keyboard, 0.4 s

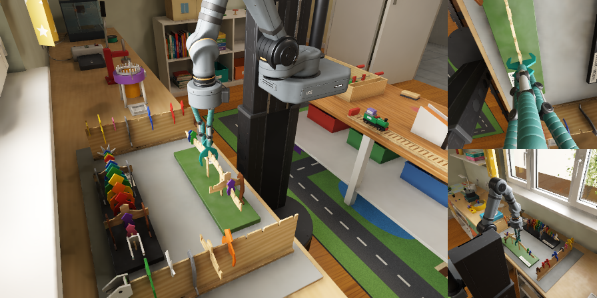R -54 528 829, 1 100 1, -56 1 -83, 8. Base. Camera 710, 0 56 83, 100 0 0

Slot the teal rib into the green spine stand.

> d1 f3 x7
